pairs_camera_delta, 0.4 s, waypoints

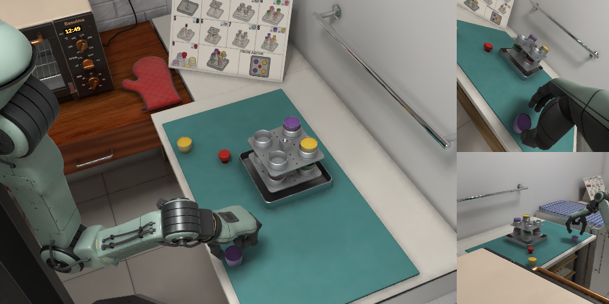R 10 219 1156, 6 69 72, 79 -48 38, 51, tips 19 21 149, 30 91 150, 9 92 150, -13 48 79. Camera 1866, -6 -69 -72

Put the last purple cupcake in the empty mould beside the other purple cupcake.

position x=+2 y=+25 z=+26 rotation rx=-0.4 ry=-0.6 rz=+0.1 grip=-1 thumb thumb_x=+0 thumb_y=+1 thumb_z=+0 index index_x=+0 index_y=+0 index_z=+0 middle middle_x=+0 middle_y=+0 middle_z=+0 ring ring_x=+0 ring_y=+0 ring_z=+0
